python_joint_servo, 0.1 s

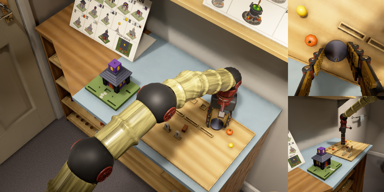R joints 30 52 19 52 0 56 -35, 701 -390 30, 0 0 -100, -8 100 0, 53. Torso joints 248. Base. Camera -185 -347 1305, 58 18 -80, 29 -96 0
arm.servo_j([0.529, 0.915, 0.332, 0.912, 0.004, 0.978, -0.614])
arm.gripper.move(0.053)
torso.move(0.248)
base.move(0.000, 0.000, 0.000)

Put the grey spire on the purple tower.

arm.servo_j([0.526, 0.908, 0.333, 0.917, 0.004, 0.979, -0.611])
arm.gripper.move(0.049)
